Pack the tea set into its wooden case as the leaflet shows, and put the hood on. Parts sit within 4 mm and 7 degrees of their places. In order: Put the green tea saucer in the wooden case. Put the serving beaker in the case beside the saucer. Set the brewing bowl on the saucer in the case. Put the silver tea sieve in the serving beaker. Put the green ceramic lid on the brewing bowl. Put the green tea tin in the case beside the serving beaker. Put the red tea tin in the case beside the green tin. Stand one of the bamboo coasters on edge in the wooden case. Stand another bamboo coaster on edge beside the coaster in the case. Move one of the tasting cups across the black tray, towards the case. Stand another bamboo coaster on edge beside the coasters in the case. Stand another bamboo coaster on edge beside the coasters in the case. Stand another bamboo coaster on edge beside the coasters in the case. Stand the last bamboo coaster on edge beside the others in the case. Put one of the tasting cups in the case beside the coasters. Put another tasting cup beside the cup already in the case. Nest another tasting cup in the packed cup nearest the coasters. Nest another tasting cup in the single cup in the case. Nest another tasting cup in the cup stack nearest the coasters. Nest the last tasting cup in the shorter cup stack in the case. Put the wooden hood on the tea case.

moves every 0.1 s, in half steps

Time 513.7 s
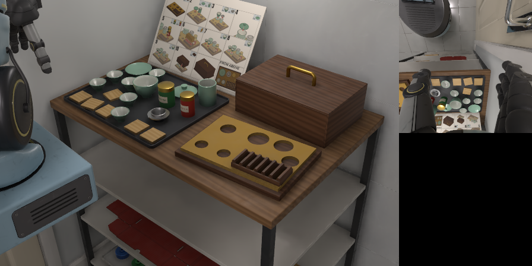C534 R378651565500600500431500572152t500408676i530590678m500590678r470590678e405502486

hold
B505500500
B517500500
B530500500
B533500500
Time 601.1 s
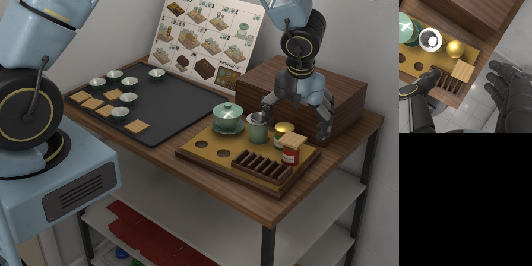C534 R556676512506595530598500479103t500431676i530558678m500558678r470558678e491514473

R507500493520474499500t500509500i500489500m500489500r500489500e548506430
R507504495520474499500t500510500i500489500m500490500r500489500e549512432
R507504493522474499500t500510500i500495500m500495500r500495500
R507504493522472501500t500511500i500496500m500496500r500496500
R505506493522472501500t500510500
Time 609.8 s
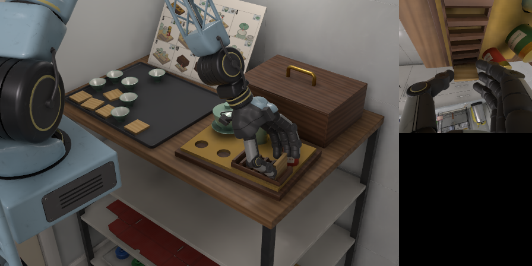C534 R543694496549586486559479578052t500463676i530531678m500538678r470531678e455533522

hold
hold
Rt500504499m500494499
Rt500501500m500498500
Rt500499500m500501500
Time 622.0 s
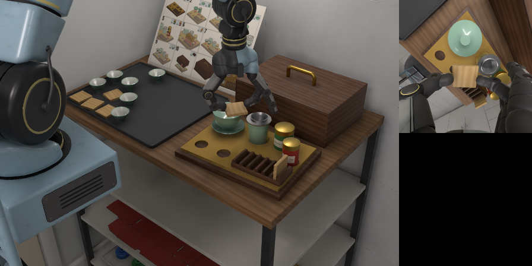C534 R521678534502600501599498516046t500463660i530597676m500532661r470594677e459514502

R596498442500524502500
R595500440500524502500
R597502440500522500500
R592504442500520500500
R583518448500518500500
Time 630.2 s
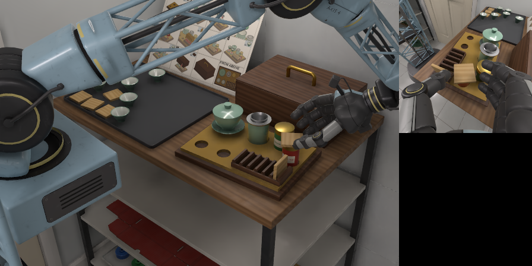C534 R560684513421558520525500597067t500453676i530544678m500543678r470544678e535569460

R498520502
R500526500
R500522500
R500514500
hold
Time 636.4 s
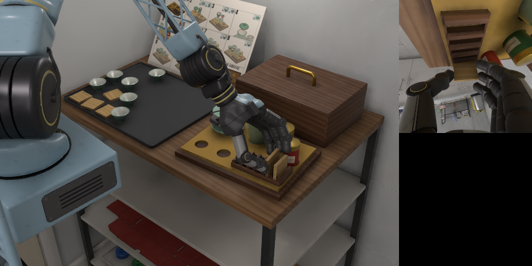C534 R538693499558579480559477578052t500463676i530531677m500538678r470531678e431545535

R503516504493498507500
R503510504
R502502502497502504500
hold
R500500500500500500500
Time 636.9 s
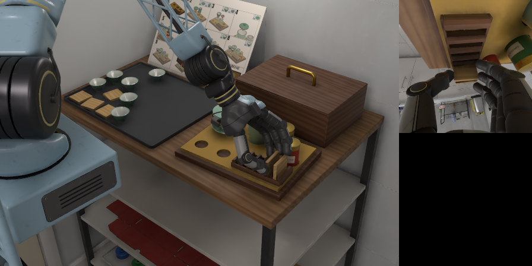C534 R539694500555580477559482578052t500463676i530531677m500538678r470531678e434546535

hold
hold
Rt500504499m500492499
R498500498t500501500m500497500
R498500498t500499500m500501500
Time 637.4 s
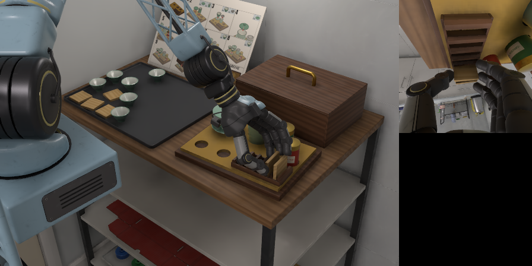C534 R538694500555580477559482579053t500462676i530531677m500539679r470531678e434546535

Ri500501500r500501500
Rt500499500i500502500m500501500r500502500
Rt500499500
Rt500496500i500504500m500503500r500504500
R500500498t500494500i500508500m500506499r500508500
Rt500495500i500508500m500505499r500509500
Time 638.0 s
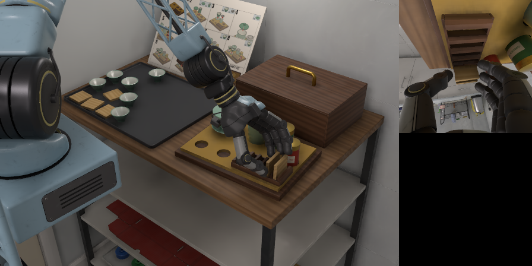C534 R538694500555580477559482579060t500459676i530535677m500543679r470535678e434546535

Rt500497500m500502500
R500496500t500499500i500503501m500499500
R500490500m500498500
R500478500m500497500
R500466500
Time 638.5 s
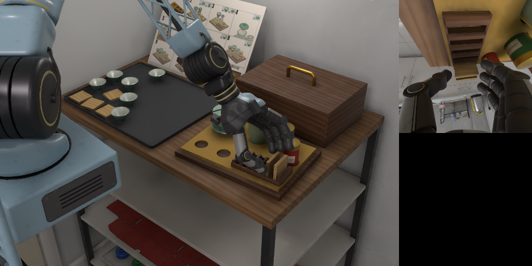C534 R538691500555580477559482579063t500456676i530542678m500543678r470541678e433544534

R500466500
R500472498
R500484498
hold
R500500500
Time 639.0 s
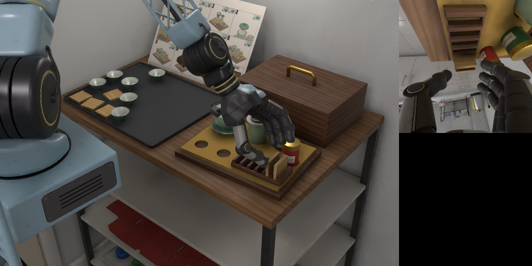C534 R538686499555580477559482579062t500456676i530541678m500542678r470541678e432539531

hold
R497498504t500498500i500502500m500501500r500502500
R482490514503504506500t500497500i500503500m500503500r500503500
R464480528506510513500
R446482541510518517500m500502500
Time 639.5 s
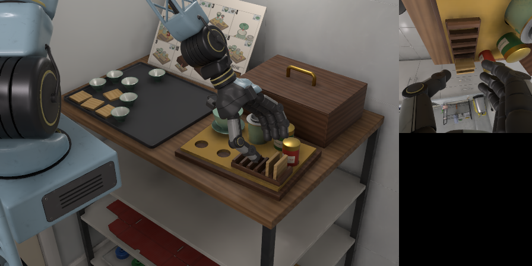C534 R533684503549584477564483575067t500454676i530544678m500544678r470544678e432533527

R432490554513522522500
R425496561515524526500e539432437
R428496559517524526500
R430496555519524525500
R430498555521524525500
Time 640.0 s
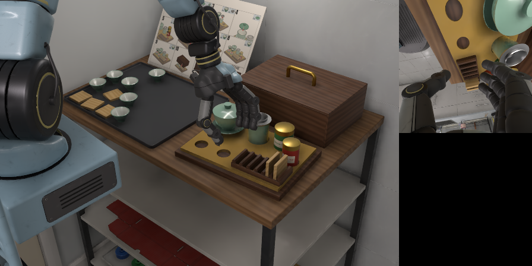C534 R513683518527595481581488558067t500454676i530544678m500544678r470544678e438519514

R428498555523524525500
R428498555523524523500
R424498559523524521500
R419500562524522519500
R417500564520518517500
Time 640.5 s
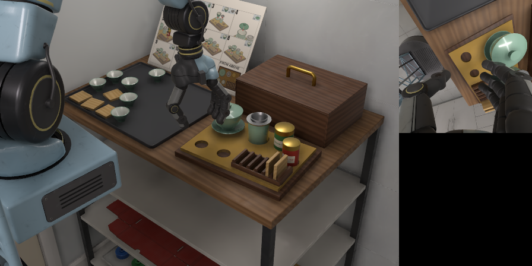C534 R493683533507600497592494538067t500454676i530544678m500544678r470544678e446511503

R417498564515512512500
R412498567
R410500567504502503500
R410502567
R412500567
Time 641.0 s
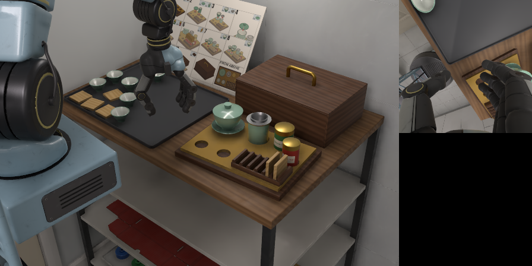C534 R470683550504600501594496534067t500454676i530544678m500544678r470544678e436511506

R412500567
R412498567
R414500567
R414500567
R415508565
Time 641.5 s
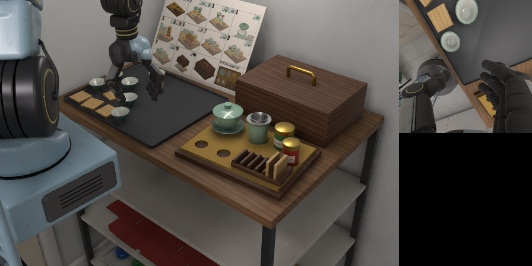C534 R447683567504600501594496534067t500454676i530544678m500544678r470544678e418515511

R417518562
R431538551
R448552540
R473554523e485542536
R491544509e499532526
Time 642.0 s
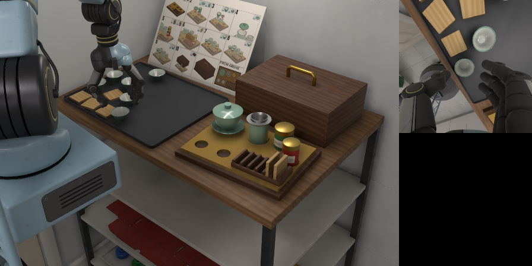C534 R433694578504600501594496534067t500454676i530544678m500544678r470544678e407525520

R498524500e506516513
R500508498e507504505
Re504498501
R502500498
hold
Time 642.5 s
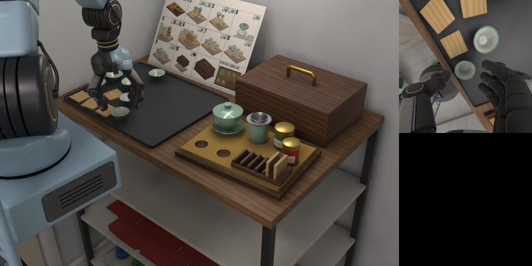C534 R433696578503600501594496534067t500454676i530544678m500544678r470544678e408527522

hold
hold
hold
R502498500
hold
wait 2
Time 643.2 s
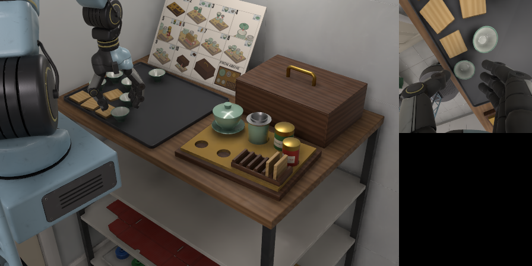C534 R433696578503600501594496535067t500454676i530544678m500544678r470544678e408527522

R498518498
R498534498
R500540500
R500532500
R498518498
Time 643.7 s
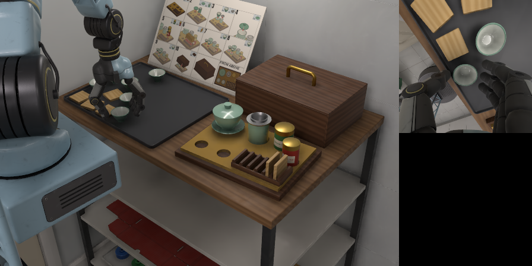C534 R433703577503600501594496535067t500454676i530544678m500544678r470544678e409532526

hold
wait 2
R502500500t500502500i500498500m500498500r500499500
Rt500505500i500494500m500495500r500495500
Rt500509500i500491500m500491500r500492500
Rt500505500i500495500m500495500r500495500
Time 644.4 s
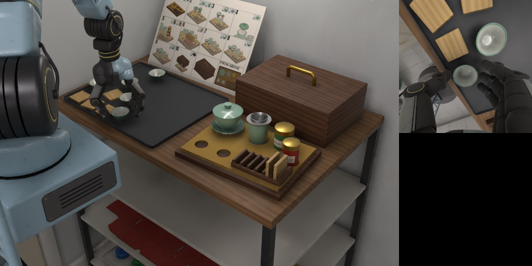C534 R433704577503600501594496535059t500458676i530539678m500540678r470540678e410532526

Rt500505500i500494500m500495500r500495501
Rt500504500m500496500r500495501
Rt500503500i500498500m500498500r500499500
Rt500505499i500499499m500497499r500500499
R500496500t500504499
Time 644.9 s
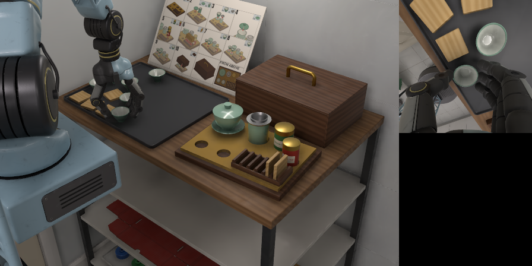C534 R433704577503600501594496535052t500462676i530534678m500538678r470536678e410532526

R504480501500498502500t500506499i500497500m500495499r500498500
R516466500500496500500i500498500m500494499r500498500
R550464507500486500500
R581476511500478500500r500499500
R603488516500472500500
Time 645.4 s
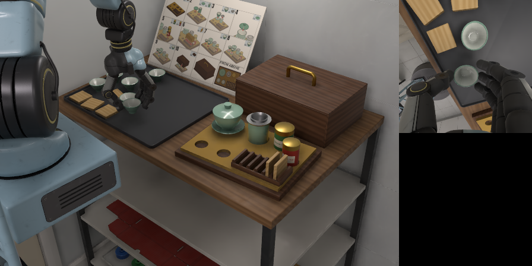C534 R445697579503600502589496545051t500463676i530532678m500538678r470534678e417528524

R607494514500468500500
R603498514500466500500
R605498516500468500500
R605500516500468500500
R603500514502470500500
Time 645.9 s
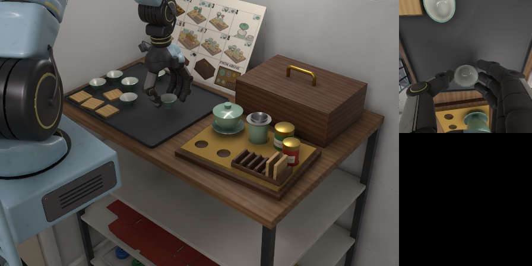C534 R472697584502600502572497570051t500463676i530532678m500538678r470534678e439531524

R593504512502474500500e571520497
R581510511502478500500
R553520509500486500500
R528526504500492500500
R508518501
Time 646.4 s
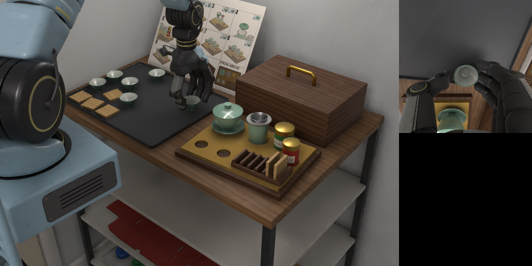C534 R487701587501600503561497579051t500463676i530532678m500538678r470534678e453537525

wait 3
R500500500
hold
R500500500
hold
hold
R496508497
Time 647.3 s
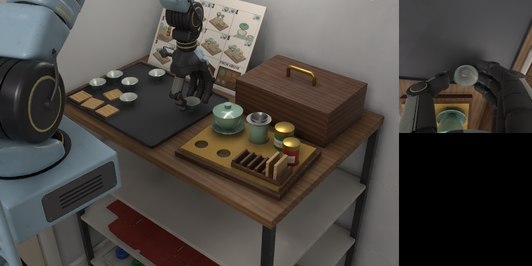C534 R487702587502600503561496579051t500463676i530532678m500538678r470534678e454538525

R494516497
R496512497
hold
R500498498
hold
Rt500503500m500495500
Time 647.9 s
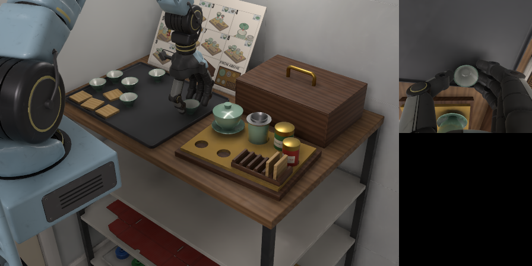C534 R486704586502600503561496579052t500463676i530532678m500538678r470534678e454539526

Rt500501500m500498500
Rt500499500m500500499
Ri500501500m500501500r500501500
Rt500499500i500502500m500501500r500502500
Rt500499500m500501500
Rt500497500i500504500m500503500r500504500
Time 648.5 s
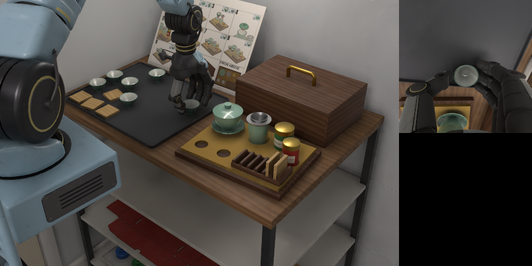C534 R486704586502600503561496579055t500462676i530533678m500540678r470535678e454539526

Rt500494500i500509500m500506500r500507500
Rm500505500
Rm500502500
Rm500499500r500502500
Rm500498500
Rt500499500
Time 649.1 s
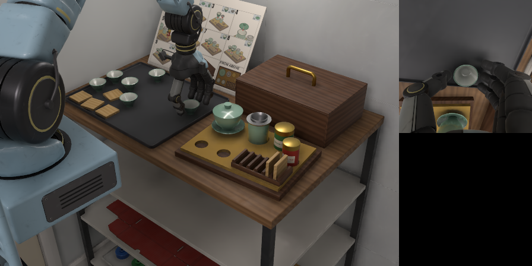C534 R486704586502600503561496579064t500456676i530542678m500543678r470542678e454539526

hold
R502496500
R502486500
R502476500
R500474500
R500480500
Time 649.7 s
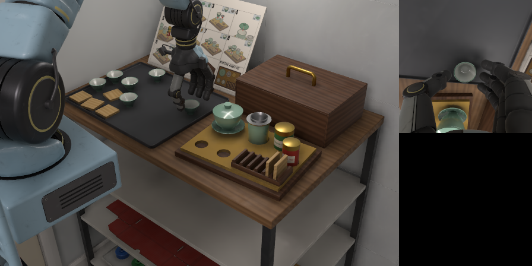C534 R486699586502600503561496579064t500456676i530542678m500543678r470542678e453536524

R500490500
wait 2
Rt500499500i500501500r500501500
Rt500492502i500513502m500507501r500513502
Rt500477505i500538501m500522504r500535502
Rt500462502i500557494m500535502r500558493
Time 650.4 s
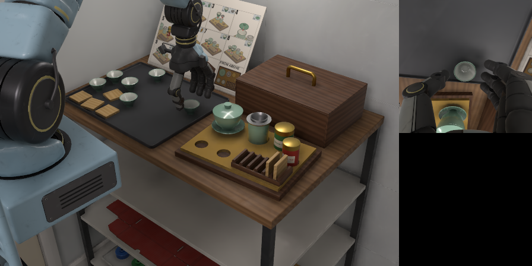C534 R486698586502600503561496579080t500448678i530557680m500551680r470556680e453535524

Rt500460498i500559484m500534499r500559485
Rt500474497i500546478m500527496r500541484
Ri500523486r500522487
Rt500492497i500513490r500511491
Rt500496498
